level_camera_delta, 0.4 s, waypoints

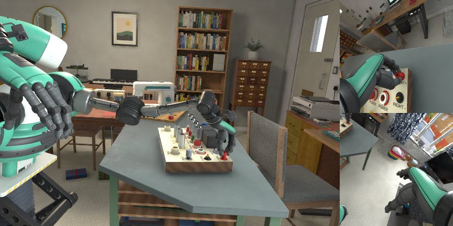R -236 147 441, 1 100 0, 99 -1 -15, 96, tips 15 -12 123, 21 106 124, 4 106 125, -13 107 122, -28 104 102. L 223 358 874, 0 100 -1, -81 -1 -59, 10, tips 15 -33 124, 24 -58 125, 6 -59 125, -10 -40 64, -21 -39 58. Base. Camera 433, 1 24 97, 100 -5 0

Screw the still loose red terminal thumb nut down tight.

R500500500 L501499500499580500490t502482494i498508497m499508496r500500496l501500497 B500500500
